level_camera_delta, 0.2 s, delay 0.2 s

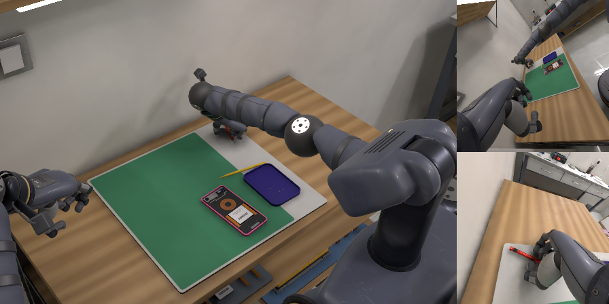R 25 993 1211, -13 97 22, 96 6 28, 10, tips 18 29 106, 18 66 107, 6 43 73, -10 40 62, -22 39 56. L -261 730 641, 5 99 14, -55 14 -82, 14, tips 17 -26 107, 17 -68 108, 6 -43 74, -10 -40 66, -21 -39 59. Base. Camera 1796, 2 66 75, 100 -2 0

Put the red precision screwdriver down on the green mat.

R500498500t500500500i500500501m500500501r500500504l500501504 L500500500500500500501t500500500i500501500m500500500r500500500l500501500 B500500500
